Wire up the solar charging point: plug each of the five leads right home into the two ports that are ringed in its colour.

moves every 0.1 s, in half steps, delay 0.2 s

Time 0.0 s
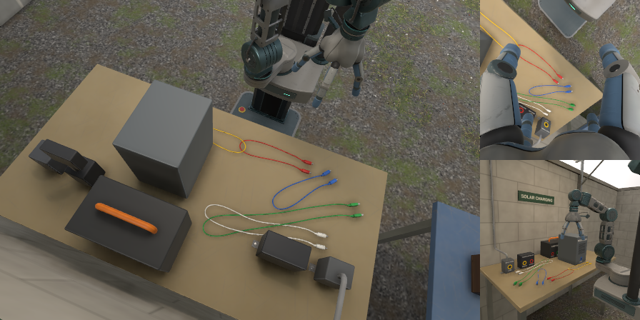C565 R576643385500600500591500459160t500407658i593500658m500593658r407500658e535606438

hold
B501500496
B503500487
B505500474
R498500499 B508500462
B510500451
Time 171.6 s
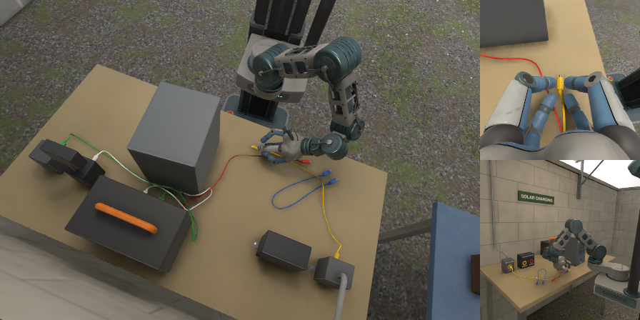C565 R542719369428563530568555548026t500478658i522500658m500522658r478500658e576627387

R497518503
R500516500
R500516498
Rt500506499i494500499m500498501r502500501
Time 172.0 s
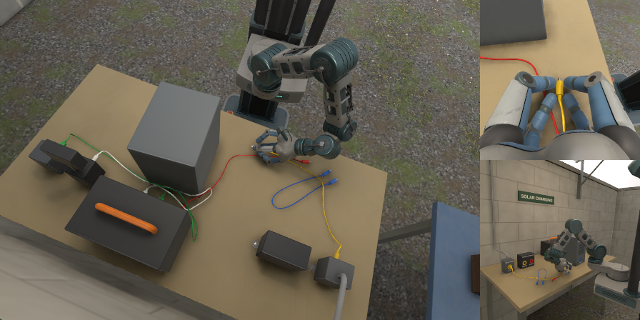C565 R540723370428563530568555548023t500478658i522500658m500520656r480500657e575627386

Ri494500500r501500502
Rt500506500m500506503r495500502
Rt500505500i495500500
Rt500504500i495500500m500507502
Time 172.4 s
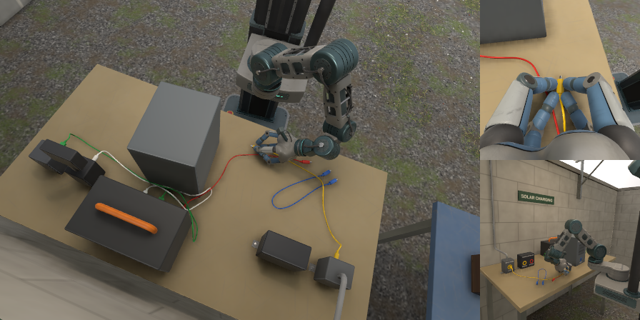C565 R540724369429563530569555547012t500484657i517500658m500515655r485500656e575628386

Rt500505500i494500500
Rt500505500i495500500
Rt500505500i494500500
Rt500506500i494500499
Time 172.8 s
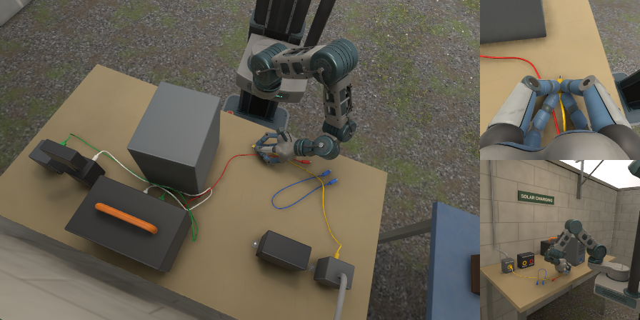C565 R540724369429563530569555547008t500488658i513500658m500515654r485500655e575628386

Rt500506499i493500499
Rt500508499i492500498
Rt500508498i491500498
Rt500507497i491500496m500503502r498500502
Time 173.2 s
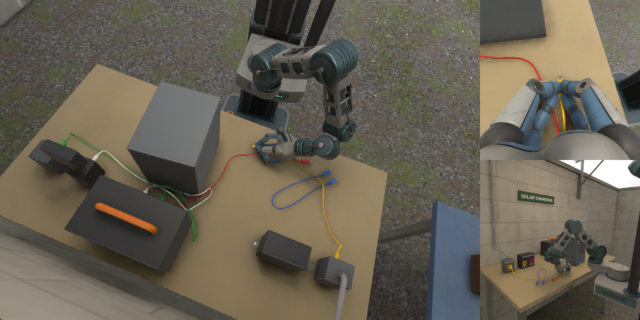C565 R540724369429563530569555547006t500491659i511500660m500515654r485500655e575628386

Rt500510494i485500492m500497500r504500499
Rt500511494
Ri485500492m500496499r505500499
Rt500512494i484500491m500495498r505500498
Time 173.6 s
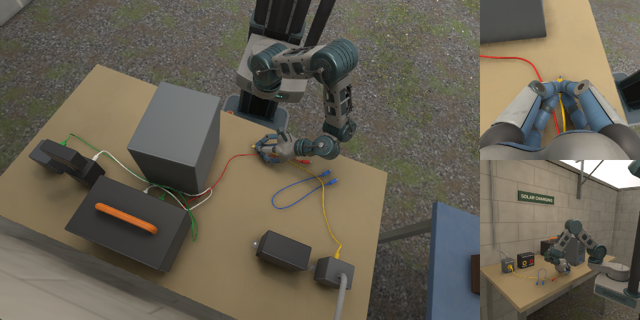C565 R540724369429563530569555547004t500491660i510500660m500514655r486500655e575628386

Rt500513493i482500490m500494497r507500497
Ri481500489m500493497r508500496
R498504500
R498498500t500514493
R498492500
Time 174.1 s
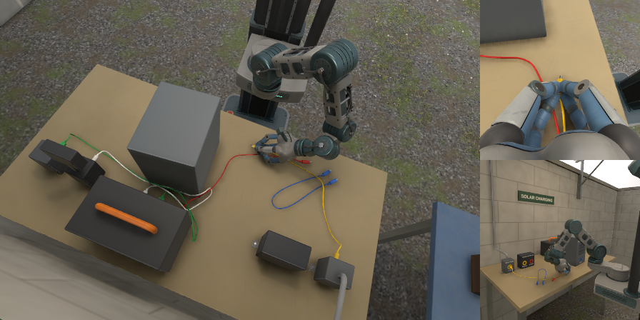C565 R540724369429563530569555548004t500492660i510500660m500514655r486500655e575628386

R500484500t500511494i485500492m500496498r504500498
R500478500i486500493m500497499r503500499
R500472500i485500492r504500498
R500466500t500509495i487500493m500498499r503500499
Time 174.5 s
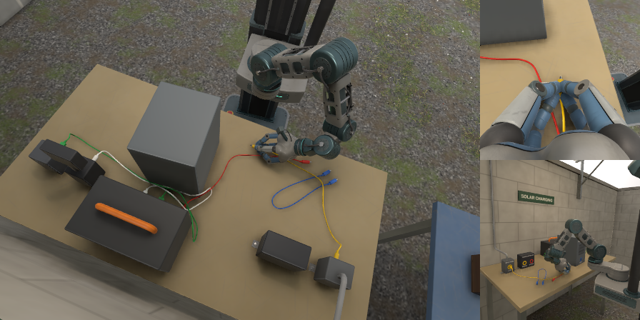C565 R540722369429563530569555548004t500492660i510500660m500515655r486500655e574626387

R500462500t500509496i488500494m500499500r501500500
R500470500
R500486500t500510495i487500493m500497499r503500499
Rt500511494i485500492m500495498r505500498
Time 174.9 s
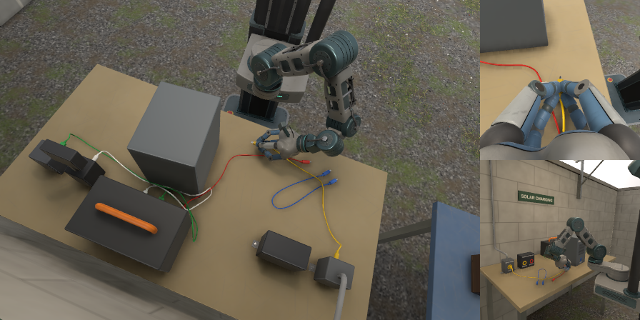C565 R540714369429563530569555548005t500492660i510500660m500516656r485500656e573623390

Rt500512493i484500491m500494497r506500497
Rt500511494i485500492m500496498r504500498
R500490492498494499500t500509496i488500494m500499499r502500499
R498470476493484498500
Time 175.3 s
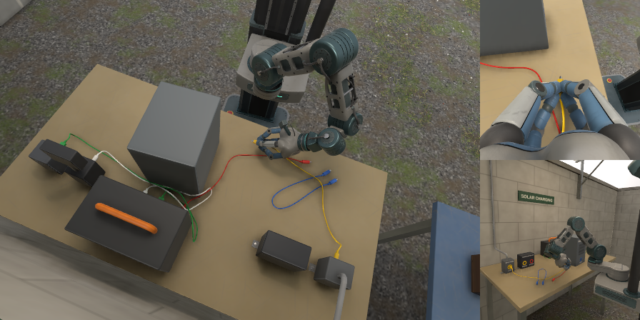C565 R540713369429563530569555548004t500492659i510500660m500515656r486500656e573623390

R496450460487476497500
R495434446485466496500t500510495i486500493m500497499r503500499
R490424434482460494500t500511494i485500492m500495498r504500498
R487420431480460495500t500512494i483500492m500494498r506500498
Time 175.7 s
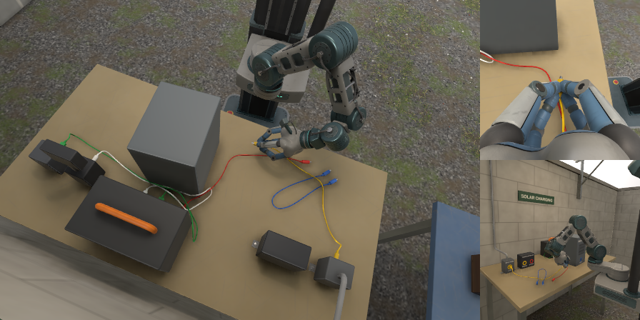C565 R539706362427567516563557553005t500492660i511500660m500516656r485500656e570617396

R484420428480460495500t500510494i485500492m500496498r504500498
R484422428481460496500t500511494
R483422428481460496500t500512494i483500491m500495498r506500497
R482420426480460495500i482500491m500493497r507500497
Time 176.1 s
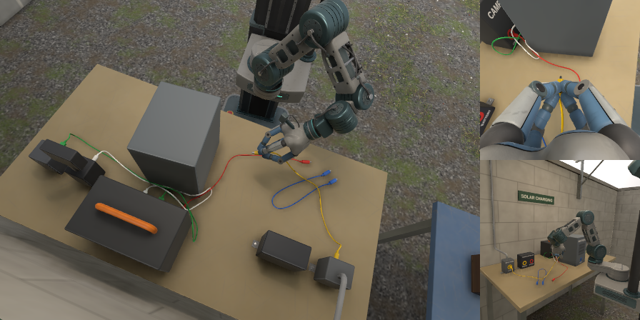C565 R537689346430570485549562562004t500492660i510500660m500515656r486500656e560610406

R490438426480460495500t500513493i481500490m500492496r508500496
R505472429480460495500t500514493i480500489
R524512430480460495500t500512494i483500491m500495498r506500497
R540548437480460493500t500511494i484500492m500496498r504500498
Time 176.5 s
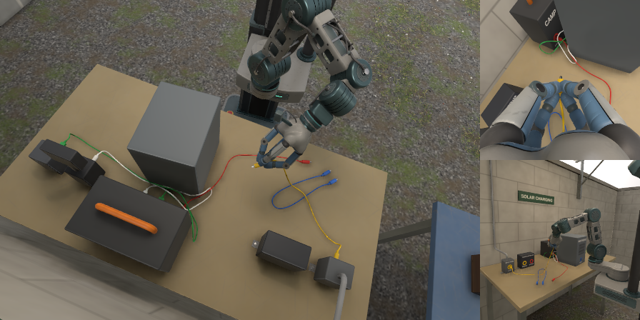C565 R535674330442569456533569565003t500492660i510500661m500514655r486500656e549607413

R552572442482462492500t500512494i483500491m500495498r506500497
R557580445482462492500t500513493i482500490m500494497r507500497
R557582445482462492500t500514493i480500489m500493496r508500496
R555582446481462490500m500492496r509500496
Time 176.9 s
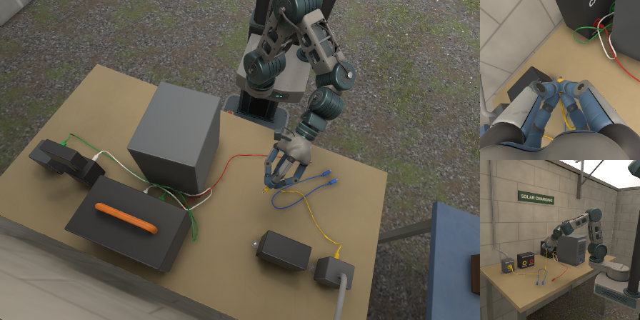C565 R544684315460563433518577562003t500492660i510500661m500514655r486500656e547608410

R554582444481460490500
R554580444482458492500
R549572447482462492500
R540562453484466494500t500514492
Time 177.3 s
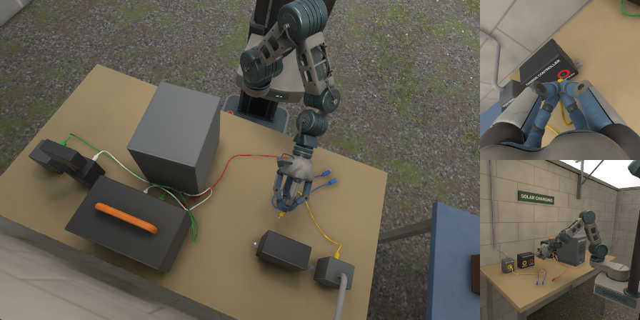C565 R556701302485554417505584554002t500492660i510500661m500513655r487500656e551615398

R530550464488472495500
R521536474491480496500
R513524487495486497500
R505512495
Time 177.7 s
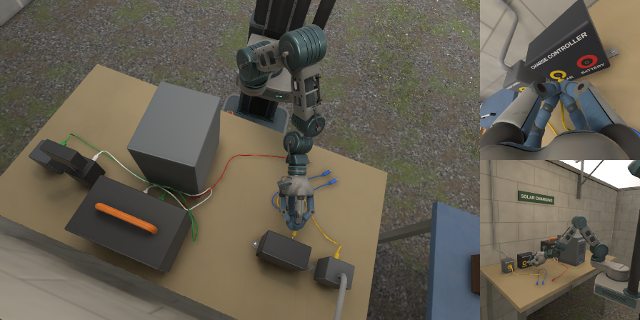C565 R565712292507544410496590544002t500493660i510500661m500513655r487500656e551624387

R500504500500498498500
hold
hold
hold
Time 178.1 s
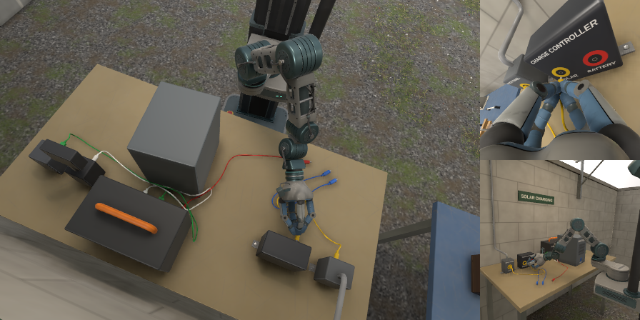C565 R566714291510543410496590543002t500493660i510500661m500513655r487500656e550625386

R500500498498500500500
R499500496494502501500
R499502496493502504500
R501502498495502503500
R501500496494502501500
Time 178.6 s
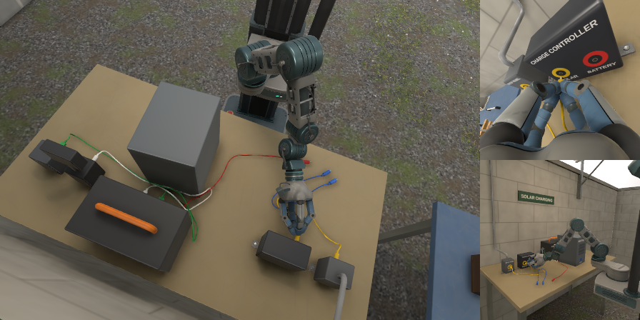C565 R566714291509540409495592540002t500493660i510500661m500513655r487500656e552627385

R499500496494504501500
R497502495
R499500494
R497500495498500500500
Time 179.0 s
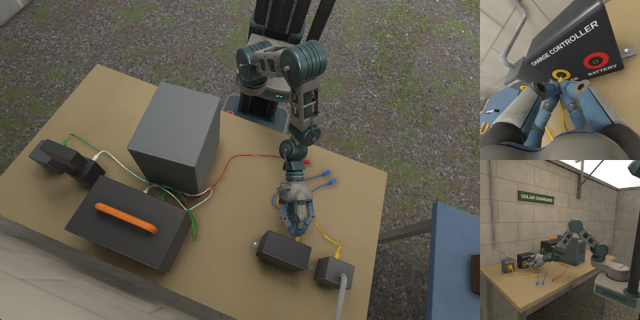C565 R566714290507537407495593537002t500493660i510500661m500513655r487500656e554628383

R497500495
Rt500511495i484500492m500497499r504500498
Rt500510495
hold
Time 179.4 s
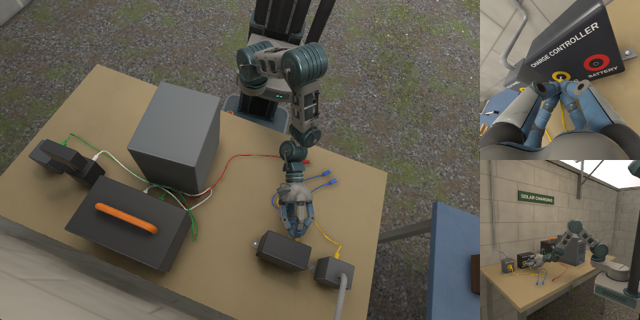C565 R566714289507536407494593536002t500493660i510500661m500513655r487500656e554629383

Rt500511494
hold
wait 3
R496500493
R493498489
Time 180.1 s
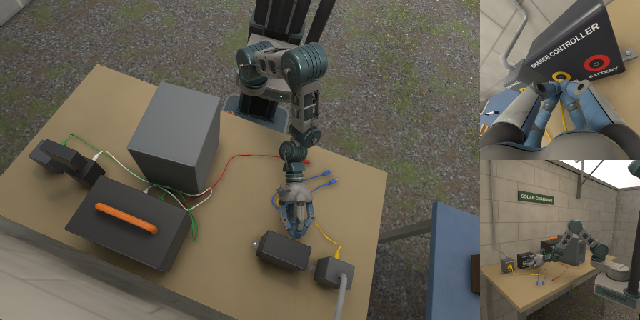C565 R566714289507536407494593536003t500492660i511500661m500514656r486500656e554629383

R490498486
R490498484
R491500482
R489498480
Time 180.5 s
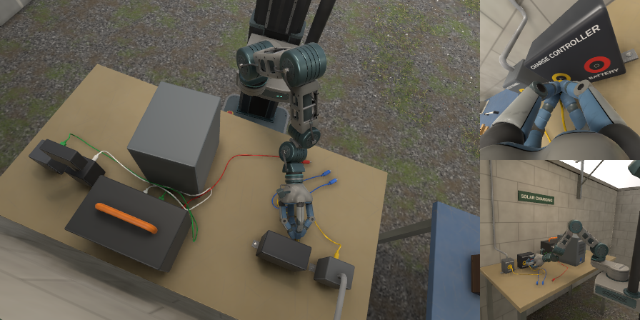C565 R565714288507537407494593537003t500492660i511500661m500514656r486500656e553629382

hold
hold
Rt500509496i487500494m500499500r502500500
R488500484t500508496i488500494
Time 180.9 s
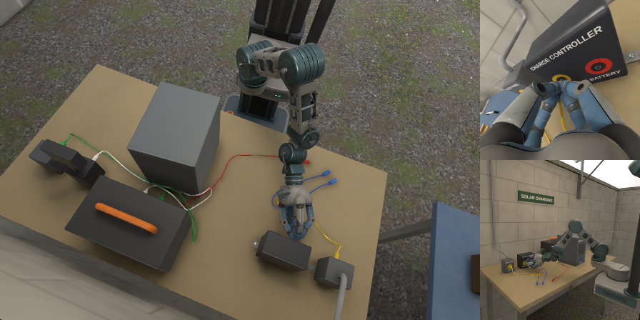C565 R565714287507537407494593537003t500492660i511500661m500514655r485500656e552629382

Rr503500499
R491500488t500508495i489500494
R498504492r503500499
R493502489500502502500t500507495
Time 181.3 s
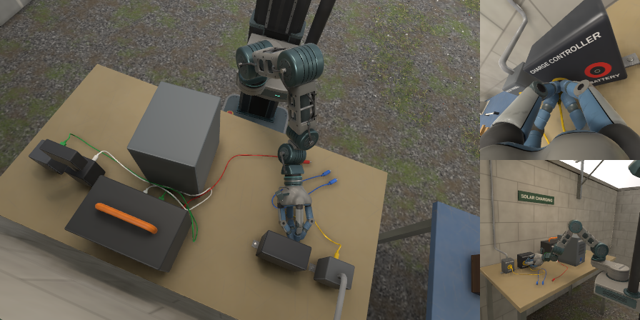C565 R564713285507536407495593536004t500492660i511500661m500515656r485500656e551629382

R490500486t500507496i490500494
Rt500507496
R493500487498502500500t500507496
R493500489t500506496i492500495
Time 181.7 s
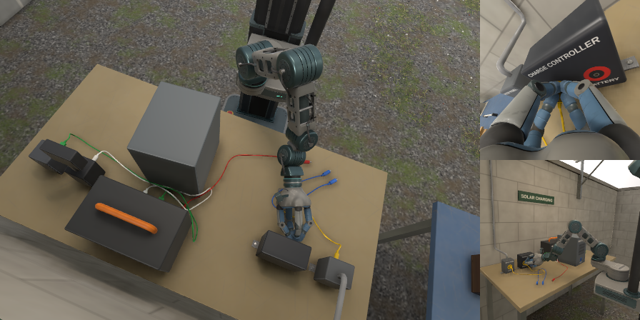C565 R563713285506537407494593537004t500492659i510500660m500515656r485500657e551629381

hold
Rt500504497i494500496r502500499
R494498491t500495499i503500499m500502501r499500500
R494496491t500485499i514500499m500506501r495500501
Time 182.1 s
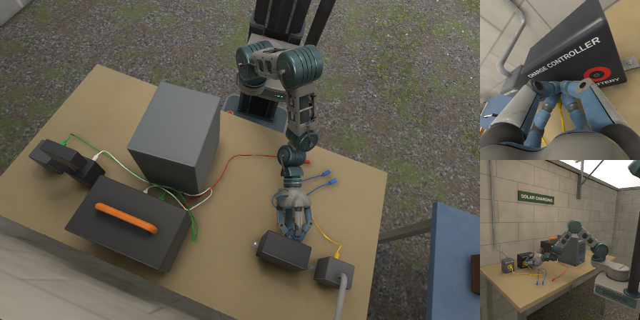C565 R563713284506537407494593536005t500491658i510500659m500515656r485500656e551630381

Rt500482499i518500499m500507501r493500501
R497498497i519500501m500507501r493500501
R499498502t500488502m500505501r494500501
R500500510t500491502m500501500r498500500
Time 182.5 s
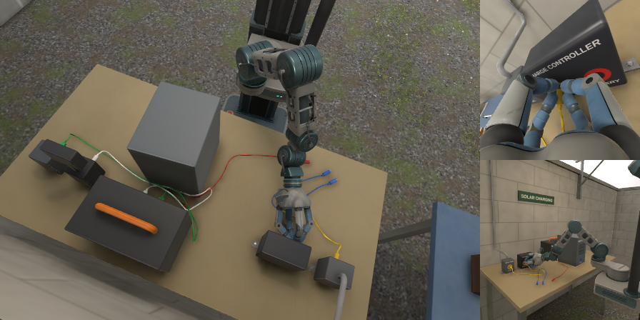C565 R563713284506536407494593536023t500479655i519500655m500521657r479500657e551629381

R501510522t500501500i499500500m500492497r507500497
R504514524t500509497i488500496m500486494r515500494
Rt500512495i482500493m500484492r517500492
R499502502t500505498i491500497m500493497r509500496
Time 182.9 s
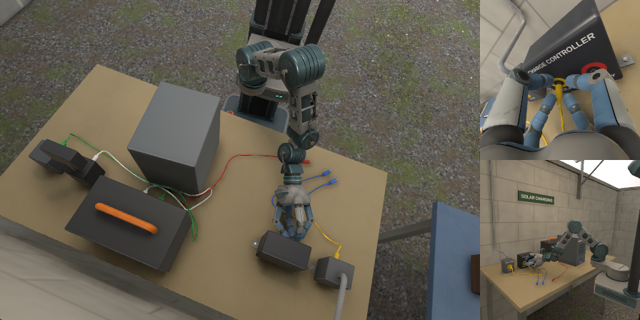C565 R564715288506536407494593536022t500476656i522500655m500517655r482500656e554629382

Rt500498501i502500501m500503502r501500500
hold
Ri503500502
R491512496t500500501
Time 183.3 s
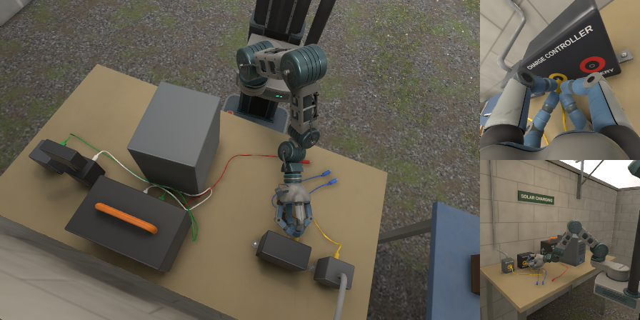C565 R564715289506536407494593536014t500479655i516500653m500513654r486500654e554630382

R484524492i499500500
R486526493t500501500i499500500
R493520498e503520495
R498514500
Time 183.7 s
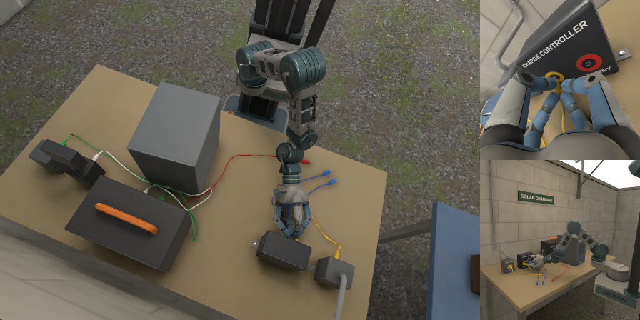C565 R563718288506536407494593536014t500479656i517500654m500512654r484500655e554632380

Rt500502500i498500500m500501501r503500499
Rt500503499i497500499m500501500r504500498
Rt500503499i496500498m500500499r505500498
Rt500504499i494500498m500499499r507500497
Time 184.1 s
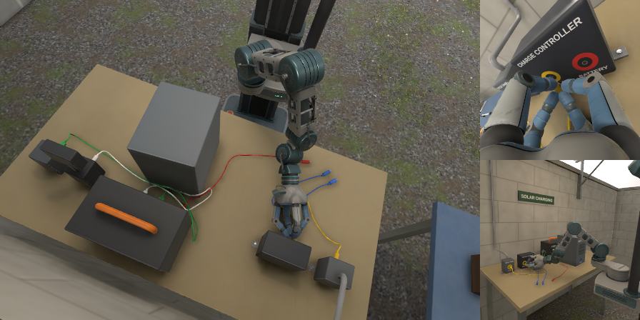C565 R563718289505537407494593537009t500481655i515500654m500509653r486500654e553632381

Ri495500498
hold
Rt500502499i495500498m500498499r507500497
hold
